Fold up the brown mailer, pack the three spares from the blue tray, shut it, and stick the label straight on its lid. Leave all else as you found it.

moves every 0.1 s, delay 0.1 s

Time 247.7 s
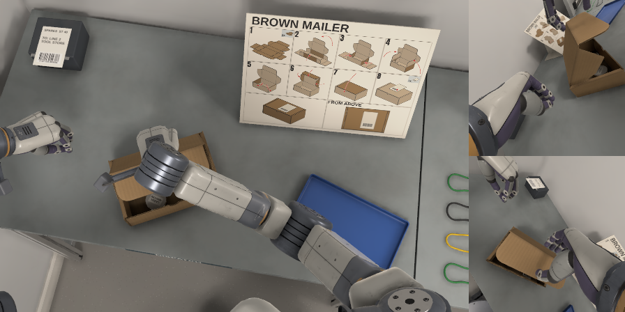C571 R459757332503599490469510594056t515511624i521583625m504583625r487583621l473585609e532753296 L404771347518598511418521446000t515457624i524450626m506449625r490459560l479460555e391733253

R500523504499500500500e515501507
R501518501504500501500e516503504
R501515498509500503500e520505503
R501514497511500504500e521507500
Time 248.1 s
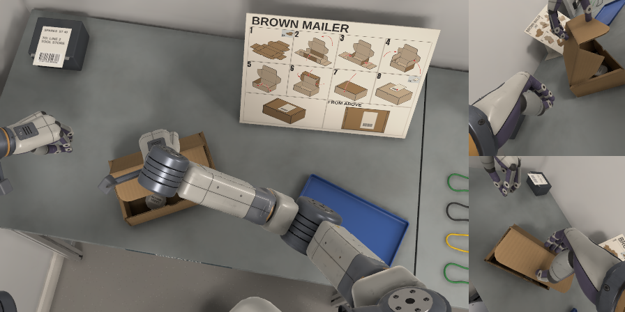C571 R459763333502600494469506595056t515511624i521583625m504583625r487583621l473585609e538753298 L404771348518598511418521446000t515457624i524450626m506449625r490459560l479460555e391733253

R501515499510500504500
R500515501506500502500
R499515503504500501500
R499515503504500501500
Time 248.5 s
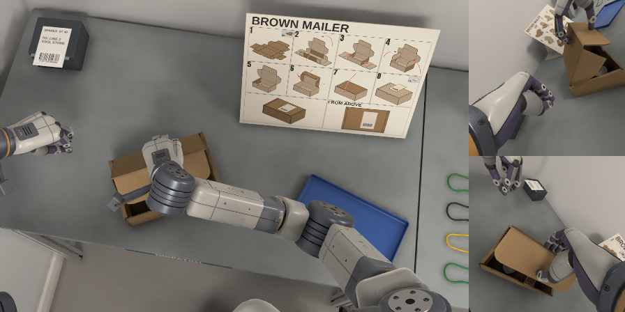C571 R459769333498600505469495595057t515510624i521583625m504583625r487583621l473585609e543756297 L404771347518598511418521446000t515457624i524450626m506449625r490459560l479460555e391733253

R499515502505500502500t500502500
R500515500505500502500
R501516498506500502500
R501516497507500502500t501503500
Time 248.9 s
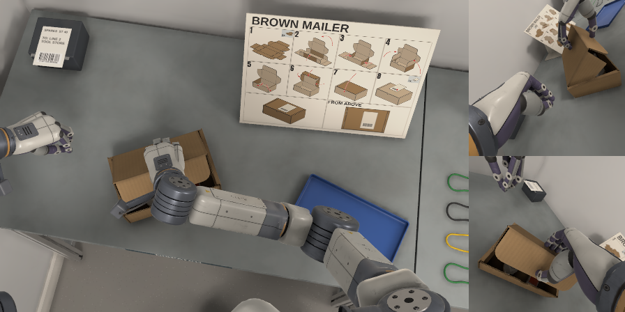C571 R459775333495599513469486594058t515509624i521583625m504583625r487583621l473585609e546759294 L404771347518598511418521446000t515457624i524450626m506449625r490459560l479460555e391733253

R502515496509500503500m501499500
R502514495509500503500
R501510496506500503500t500505500
Ri500499500
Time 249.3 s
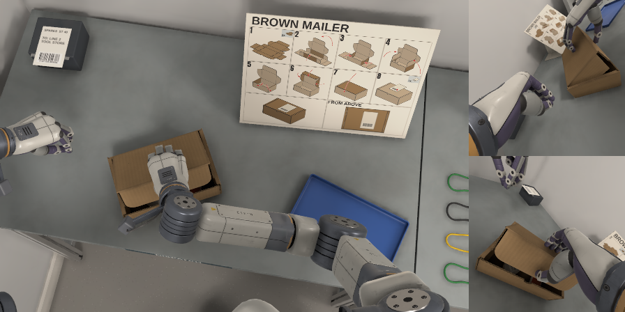C571 R459779332492597523470475592059t515509624i521583625m504583625r487583621l473585609e551761291 L405771347518598511418521446000t515457624i524450626m506449625r490459560l479460555e391733253

Ri500499501
Rt500506501
hold
Rt500505500i500499500m500499500r500495500l500495500
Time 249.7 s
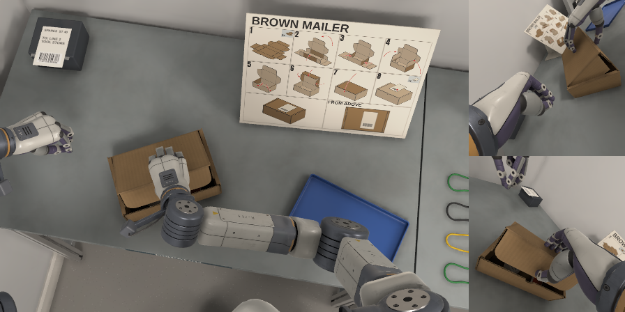C571 R459779332491597523470475592058t515510625i521583626m504583625r487583621l473585609e551762291 L404771347518598511418521446000t515457624i524450626m506449625r490459560l479460555e391733253

Rt501507499i500497499m500498500
R500502501t501508499i500496499
R500502502500500500500r500499500
R499503503502500500500i500497500
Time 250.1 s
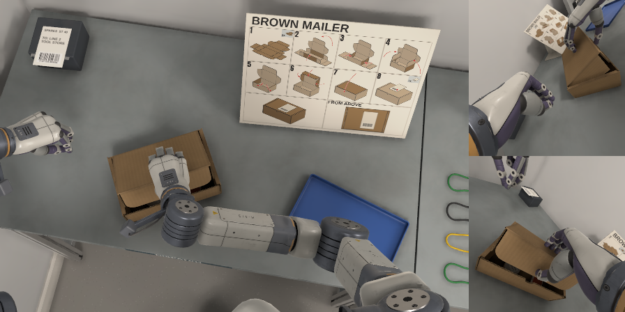C571 R459779332491597524470475592055t515512624i521582625m504583625r487579622l473580609e551762291 L404771347518598511418521446000t515457624i524450626m506449625r490459560l479460555e391733253

R499505503503500500500
R499507502504500501500i500497500m500498500l500499500
R500508500504501502500t500504500
R501509498505501502500t499503500i500498500l500499500
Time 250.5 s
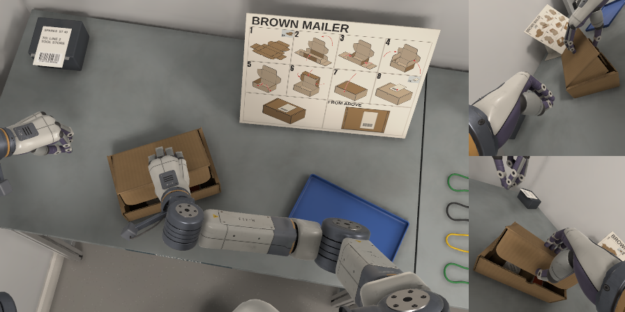C571 R459781332489595530471468590054t515512624i521581625m504582625r487579622l472579609e553762290 L404771347518598511418521446000t515457624i524450626m506449625r490459560l479460555e391733253

R501510497506500502500t499502500i500499500m500499500
R502510496506500502500e508503497
R502508496505500501500t500502500
Ri500499500
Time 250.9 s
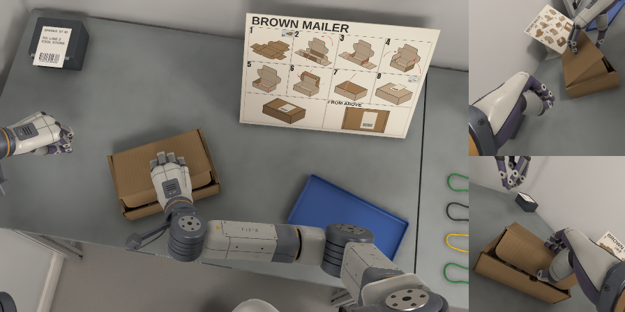C571 R459784331487592538471460587057t515511625i521582625m504583625r487580622l472579609e555763288 L404771347518598511418521446000t515457624i524450626m506449625r490459560l479460555e391733253

R500503500500500500500t500502500
hold
Rt500503500
Rt500505500i500498500
Rt500506500i500497500m500497500
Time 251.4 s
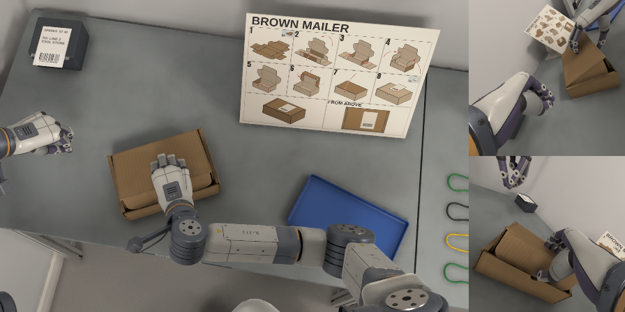C571 R459784331487592537471460587057t515510625i521582625m504583625r487580622l472579609e555764288 L404771347518598511418521446000t515457624i524450626m506449625r490459560l479460555e391733253

R500503500
R499505500499501500500
R499504500493501498500m500498500
R498501501486501495500i500498500
R498500502482500494500t500504499i500499500
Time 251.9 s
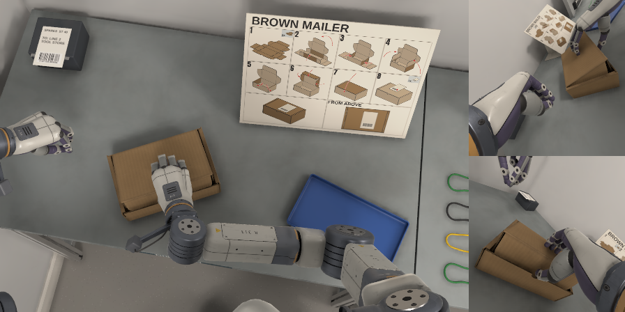C571 R459784330490595530471468590055t515511625i521581625m504583625r487579622l472579609e553763288 L405771347518598511418521446000t515457624i524450626m506449625r490459560l479460555e391733253

R498502501481500494500
R499506500482500494500t500501500
R499509499485499495500
R499513498490499497500t500501500l500499500e495497503
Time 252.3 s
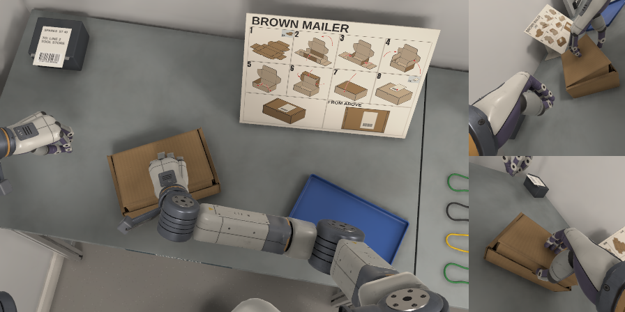C571 R459787330498600507469493595054t515513624i521581625m504583625r487579622l472579609e548762290 L404771347518598511418521446000t515457624i524450626m506449625r490459560l479460555e391733253

R500514498t500499500i500501500m500499500r500504500l500506500
R500511498498500499500
R500508499t500498500
R500506499i500501500
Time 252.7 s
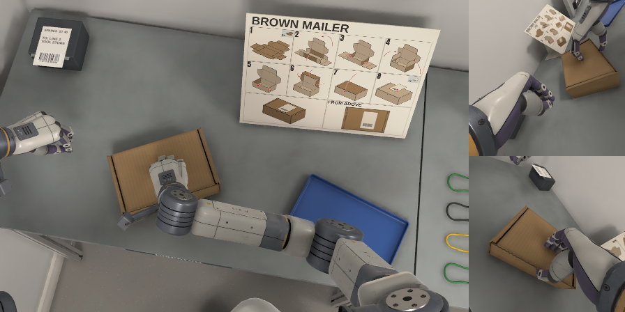C571 R459790329498600505469495595055t515512624i521581625m504583625r487583622l472585609e548762290 L404771347518598511418521446000t515457624i524450626m506449625r490459560l479460555e391733253

R500507499
Rm501499501
R500507500
Ri501501501
hold
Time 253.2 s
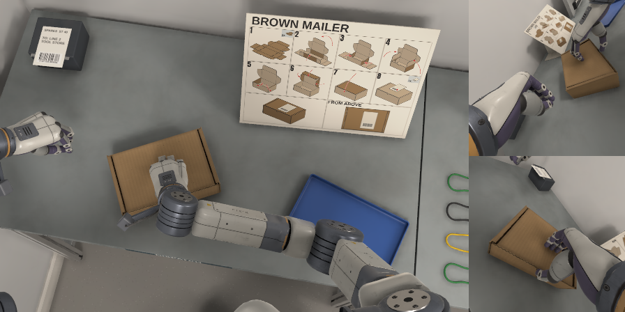C571 R459790329498600506469494595055t515512624i521581626m504583625r487583622l472585609e548762290 L405771347518598511418521446000t515457624i524450626m506449625r490459560l479460555e391733253

Ri500502501
Rm501499501 Lt501498499i500499500
R500507500497500499500i500503500 Lt500510502i501489503m501494502r500501502l500500501
Lt501525504i501466504m501474505r499502527l503506511
Lt499540502i499456500m499461503r497478555l501496538
Lt500538498i499462496m497456498r496448556l496465551
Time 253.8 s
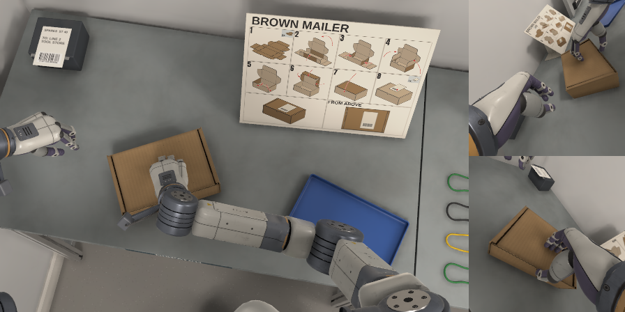C571 R459790329498600505470494595055t515512624i521581625m504582625r487583622l472585609e548762290 L405771347518598511418521446059t515488628i524413629m506417629r489452605l478464584e391733253

Ri501504500 Lt500530495i497480496r498436531l492433533
Lt500518496i497487496r500456506l494445509
Li498491497m500494498l495470494
Ri500503500 Lm500497499r500493498l499490495
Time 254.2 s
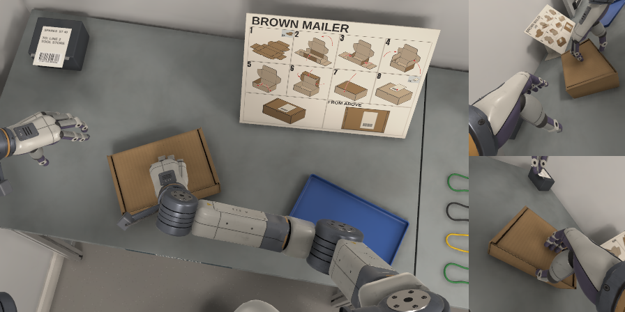C571 R459790329498600505470494595056t515512624i522583625m504582625r487583622l472585609e548762290 L405771347518598511418521446096t515512623i521400626m504395626r488396622l473401605e391733253

R500507499 L499501501l499495497
hold
Ri499501500
hold
Ri499500500m500500501
Rm500500502
Ri500499500
Rm500500502
Rt500502500i500498500m500498501r500498500l500498500 Lt500495501i500501500m500503500r500503500l499502501
R500496499t500505500i500495500m500495500r500495500l500495500 L489493494503496500500t500483501i500510500m500513500r500513500l500511505
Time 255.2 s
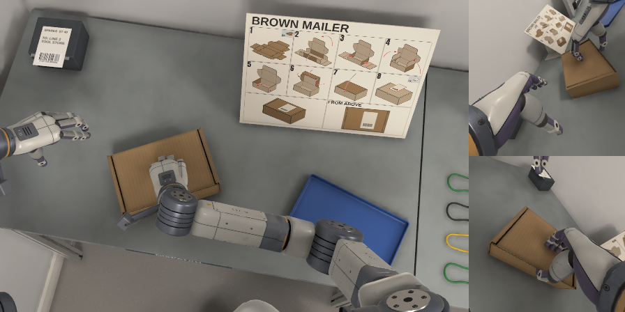C571 R459790329498600505470494595056t515512624i521583625m504582625r487583622l472584609e548762290 L404771347518598511418521446096t515511623i521399626m504394625r487394621l473400605e391733253

R500480499498499499500i500495500r500495500 L475482485508489498500t500484501r500513500l500512505
R497466501499492500500t500505500i500495500m500495500r500495500l500496500 L463474477511484497500t500487500i500508499m500513500r500512500l500512503e476499448
R493460503500483500500t500504500i500495500m500495500r500495500l500495500 L462471473512483497500t500487500i500508499m500512500r500513500l500511501
R491464505500474499500t500504500i500495500m500495500r500495500 L463471474512483497500t500486500i500511500m500512500r500513500l500510500
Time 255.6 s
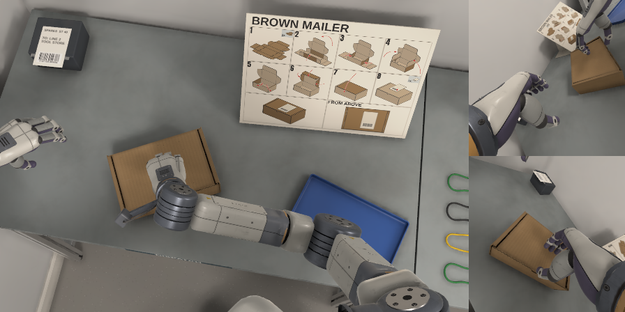C571 R457777330498600504456496589042t515518624i521576625m504575625r487575622l472577609e548759294 L391761339517594529432532435061t515489624i521413625m504414625r487414621l473419610e383732236

R490469507499469499500t500504500i500495500m500495500r500495500l500495500 L464472476512483497500t500487500i500512500m500512500r500512500l500509499
R489473508499467499500t500504500i500495500m500495500r500495500l500495500e506478529 L463473477512483497500t500490500i500512500m500512500r500512500l500510499
R488474508500467499500t500504500i500495500m500495500r500495500l500495500 L463473477512483497500t500491500i500512500m500512500r500512500l500504500
R488473507500467499500t500504500i500495500m500495500r500495500l500495500 L463472475512483497500t500501500i500501500m500501500r500505500l500500501
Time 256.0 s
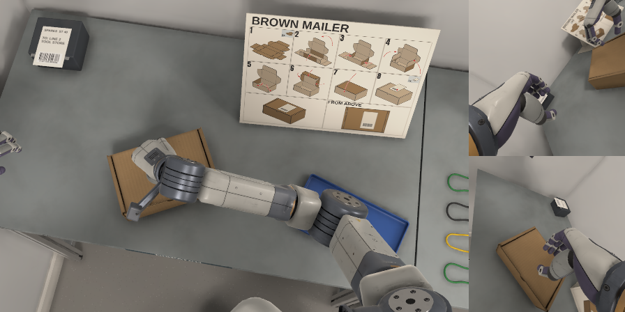C571 R453766333499600503421497561031t515523624i521569625m504568625r487569622l472571609e549751305 L376749331511587548450547427033t515476624i521428626m504429625r487430621l472428609e379730217

R488473507500467500500t500504500i500495500m500495500r500495500l500495500 L463472475512483497500t501489498i500506499m500502500r500504500l500502500
R488473507500467500500t500504500i500495500m500495500r500495500l500495500 L463472476512483497500t500499500i500503500m500502500
R488474507500467499500t500504500i500495500m500495500r500495500l500495500 L465474477512483497500t501487497i500509498m500505499
R488474507499467499500t500504500i500495500m500495500r500495500l500494500 L474481483509488498500t500502501i500502500m500504500
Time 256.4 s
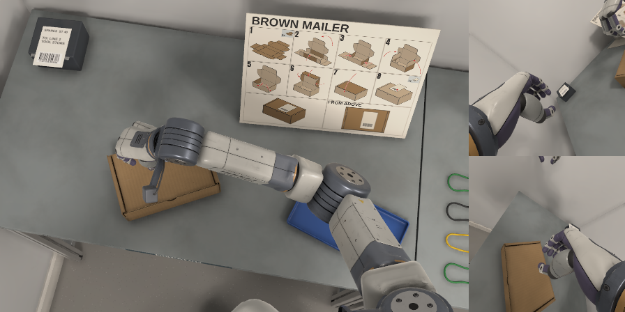C571 R449757335499600503403498526021t515527624i521564625m504563625r487563622l472565609e547741314 L363739323503579562467559426025t515471623i521432625m504430625r487432621l472430609e379728201

R488473507499467499500t500505500i500495500m500495500r500495500l500494500 L487492492504494499500t501491498i500505499m500503499
R488473507500467500500t500505500i500495500m500495500r500495500l500494500 Lt499505501i500498501m500500501
R488474507500467500500t500505500i500495500m500495500r500495500l500494500 L500501501m500500501
R488474507500467499500t500505500i500495500m500495500r500495500l501494500 Li500498501
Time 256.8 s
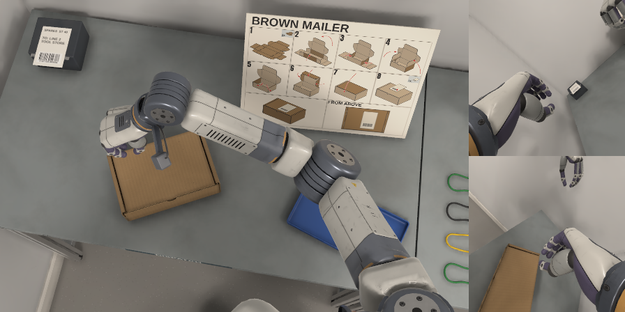C571 R444746338499600502402499481009t515533624i521558626m504557626r487557622l472557609e539729320 L359737321500576564472562427023t515471624i521433625m504432625r487432621l472430609e380728199

R488474506500466499500t500505500i500494500m500495500r500495500e469457509 Lt500503501
R492480504500475500500t499505500i500494500m500495500r500496500e479464508
R496490502t499505500l500499500
Rt500505500
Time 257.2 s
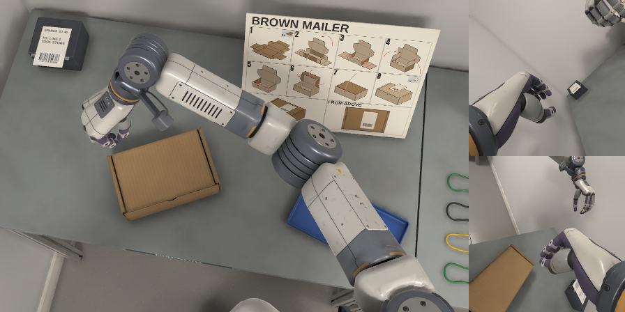C571 R441738339499600501414500449000t515539625i521552626m504551626r487551622l473553609e531716323 L359737321500577564472562427026t515474624i521433625m504432626r487432621l472430609e380728198

Rt501506498i500496498m500498499
Rt502513495i500492497m500497498
Rt501513495
Rt501506498i499496498m500499499
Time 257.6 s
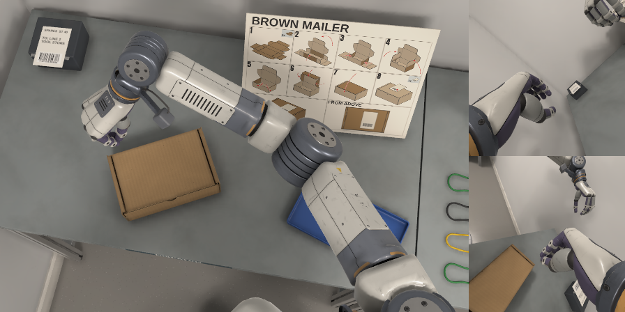C571 R441739339499600501414499450000t515543624i522551626m504549625r487551622l473553609e531716323 L359737321500577564472562427026t515474624i521433625m504432626r487432621l472430609e380728198

Rt501502499i499497499m501500500
Rm501500500
Rm500499500
Rm499500500
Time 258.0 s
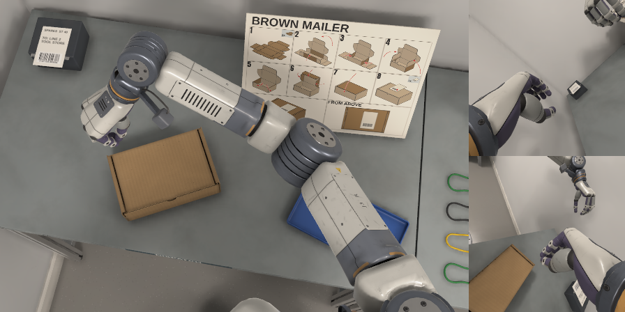C571 R441739340499600501414499450000t515541624i521551626m504550625r487551622l473553609e531716323 L359737321500577564471562427026t515474624i521433625m504432626r487432621l472430609e380728199

hold
hold
B500500498
B500500488
B500500472
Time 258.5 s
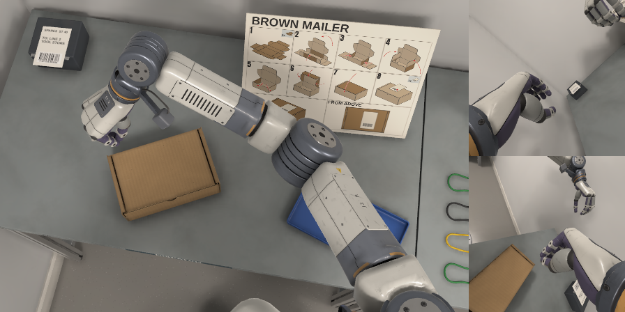C571 R443739341499600501413500451000t515541624i521551626m504550625r487551622l473553609e532716323 L361737324502576564470562427026t515474624i521433625m504432626r487432621l472430609e379728200

Rt500503499i500497499 B500500454
B500500441
B500500433
Ri499497499 L501499500 B500500430
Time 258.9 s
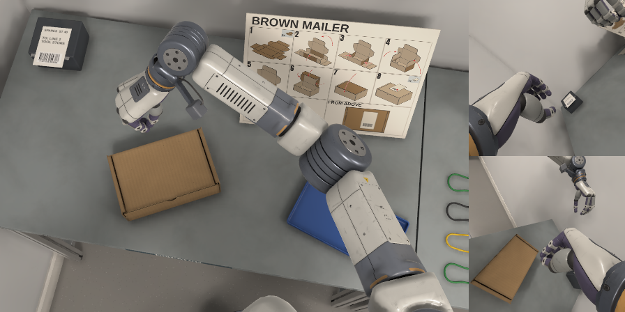C571 R466739351499600501406499467000t515541624i522551626m504550625r487551622l473553609e548716318 L383737348513577563458562433026t515474624i521433625m504432626r487432621l472430609e379728221

B500500434
B500500442
B500500455
B500500471
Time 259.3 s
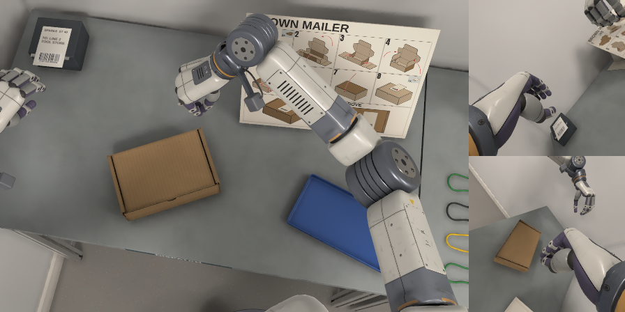C571 R488739356499600501402499482000t514541624i521551626m504550625r487551622l473553609e565716311 L405737366522577560448562441026t515474624i521433625m504432626r487432621l472430609e382728243

hold
hold
hold
hold
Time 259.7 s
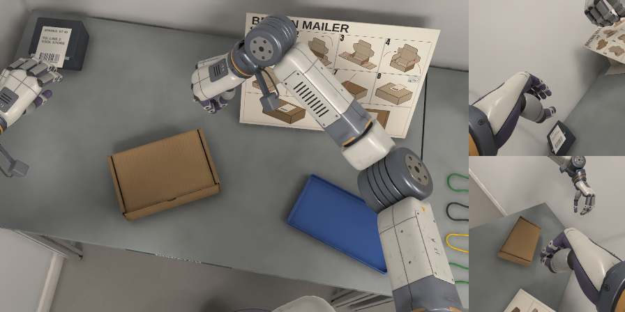C571 R489739356499600501401499483000t514541624i521551626m504550625r487551622l473553609e567716310 L406737367523577560448562441026t515474624i521433625m504432626r487432621l472430609e382728246

hold
hold
R500501500
R500505500e500505500 L500505500e500505500
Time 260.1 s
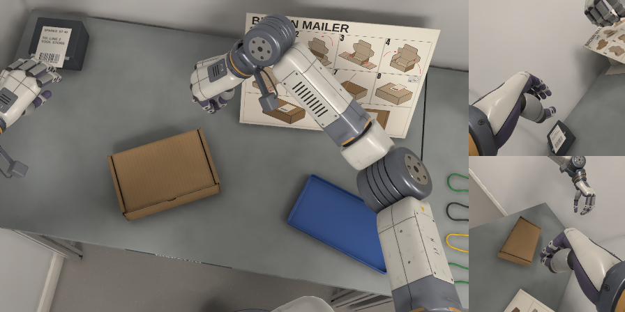C571 R489739357499600501401499483000t514541624i521551626m504550625r487551622l473553609e567716310 L406737367523577560448562441026t515474624i521433625m504432626r487432621l472430609e382728246

R499512500e500512500 L499512500e500512500
R500520500e500520500 L500521500e500520500
R500526500e500524499 L500526501e501525500
R500529500e500526499 L500529500e502527500
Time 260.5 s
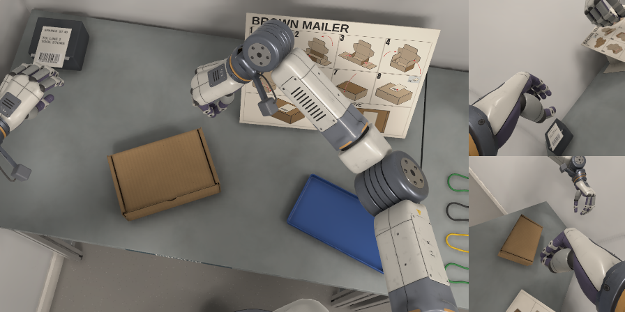C571 R489747357499600501401500483000t514541624i521551626m504550625r487551622l473553609e567723309 L406746367523577560448562441026t515474624i521433625m504432626r487432621l472430609e382735246

R500526500e500524499 L500525500e501525500
R500522500e500522500 L500522500e500522500
R500521500e500522500 L500522500e500521500
R500521500e500522500 L500522500e500521500
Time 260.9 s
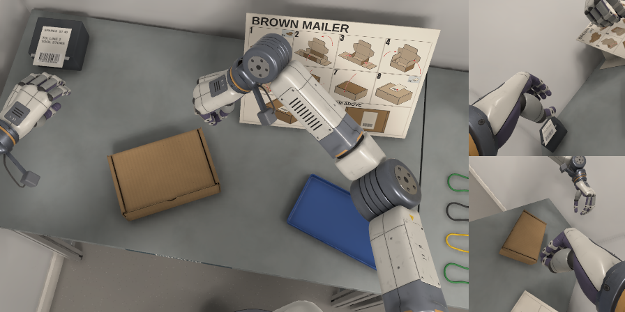C571 R489757357499600501401499483000t514541624i521551626m504550625r487551622l473553609e567732309 L406755367523577560448562441026t515474624i521433625m504432626r487432621l472430609e383745246

R500522500e500522500 L500521500e500522500
R500522500e500522500 L500521500e500522500
R500521500e500521500 L500521500e499521500
R500518500e500520501 L500519500e498519500
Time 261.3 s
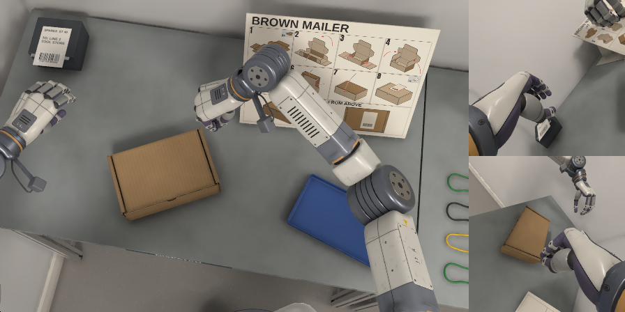C571 R489764357499600501401499483000t514541624i521551626m504550625r487551622l473553609e567741309 L406763367523577560448562441026t515474624i521433625m504432626r487432621l472430609e383753246

R500513500e500516501 L500513500e497515500
hold
hold
hold
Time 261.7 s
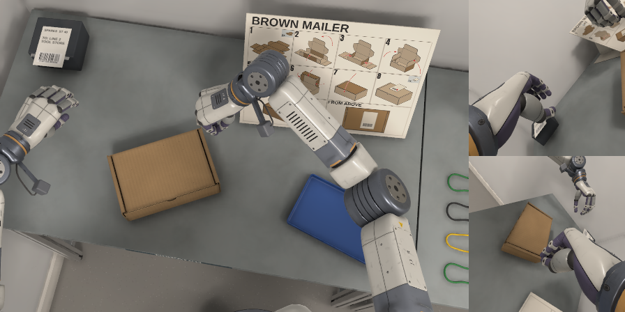C571 R489767357499600501401499483000t514541624i521551626m504550625r487551622l473553609e567745310 L406766367523577560448562441026t515474624i521433625m504432626r487432621l472430609e382757246

hold
hold
L488504515493499501500
L477507529487498502500
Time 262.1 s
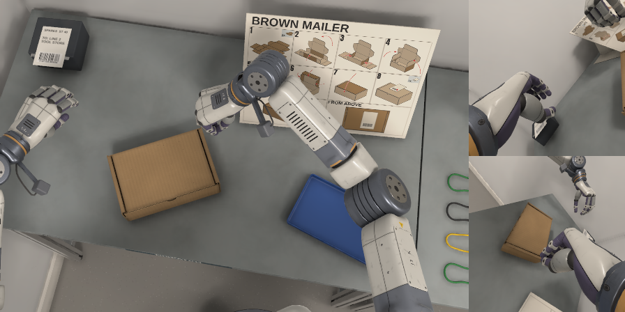C571 R489768356499600501401500483000t514541624i521551626m504550625r487551622l473553609e567745310 L405767369523578558448560440026t515474624i521433625m504432626r487432621l472430609e382756248

L468509537490492501500
L470515535497486499500
L475517528507481498500
L481517521515479497500
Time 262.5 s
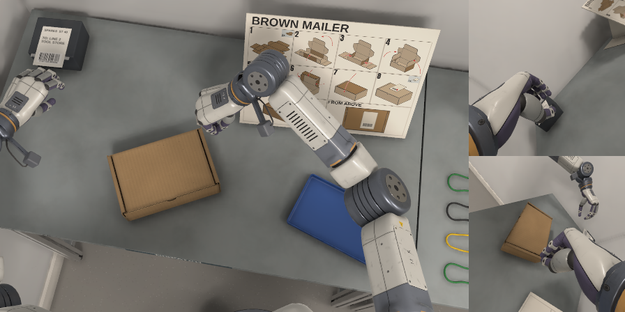C571 R489768357499600501401500483000t514541624i521551626m504550625r487551622l473553609e567745310 L393771383514582556459556428026t515474624i521433625m504432626r487432621l472430609e384755259

L485517516519478496500
L487517515521477496500
L487517515521478496500
L488520516520479497500
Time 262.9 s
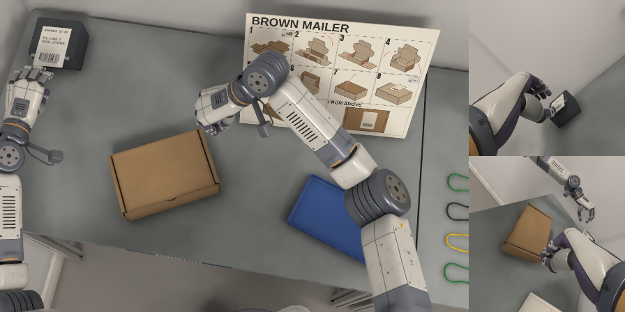C571 R489768357499600501401500483000t514541624i521551626m504550625r487551622l473553609e567745310 L386777391496560580485579440026t515474624i521433625m504432626r487432621l472430609e394771258

L488529520515483497500e573552531
L492537524508490499500
L497530520
L501515510
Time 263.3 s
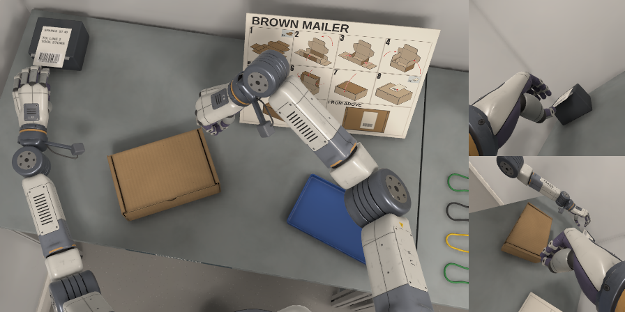C571 R489768357499600501401499483000t514541624i521551626m504550625r487551622l473553609e567745310 L383789399488552585494585447026t515474624i521433625m504432626r487432621l472430609e419785271

hold
hold
hold
hold
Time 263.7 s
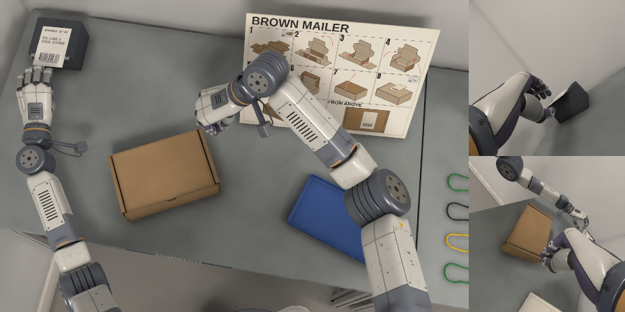C571 R489768356499600501401500483000t514541624i521551626m504550625r487551622l473553609e567745310 L383789398487552585494585447026t515474624i521433625m504432626r487432621l472430609e420785271

L496506516
L492510529
L495508530
L498505520
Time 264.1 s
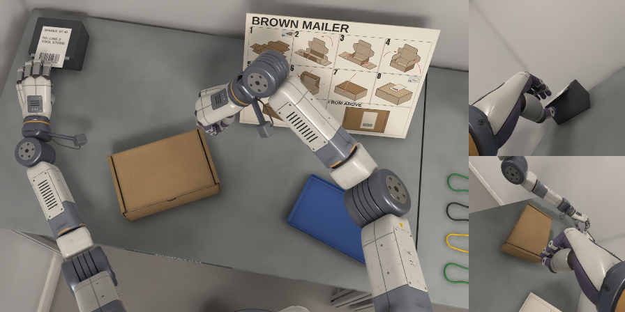C571 R489768357499600501401500483000t514541624i521551626m504550625r487551622l473553609e567745310 L382792408487552585494585447026t515474624i521433625m504432626r487432621l472430609e423780283

L498502513500500500500
L497500511
L499500508
hold
